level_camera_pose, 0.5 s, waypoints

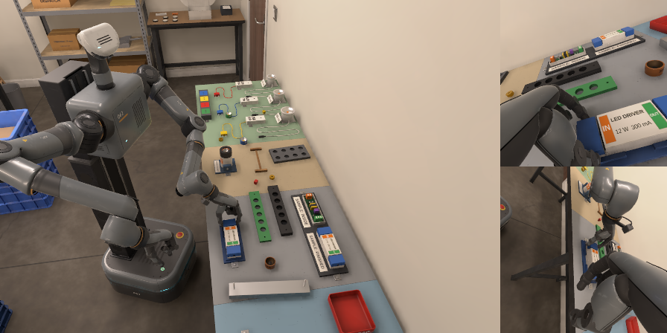R -263 901 597, 26 94 -24, 51 8 86, 17, tips 17 23 123, 26 69 125, 6 44 75, -13 40 66. L -74 1011 835, 6 95 -30, -94 -4 -34, 30, tips 15 -11 123, 26 -70 125, 6 -45 64, -13 -42 57. Base. Camera 1050, 0 65 76, 100 0 0
R434725399526594476551508586017t500500500i500500500m500500500r500500500 L482753459506595470406496466030t500500500i500500500m500500500r500500500 B500500500

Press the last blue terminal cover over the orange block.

R434725399525594476551508586017 L482758459506596471406495466014t504462491i497535485m500500499r500500499
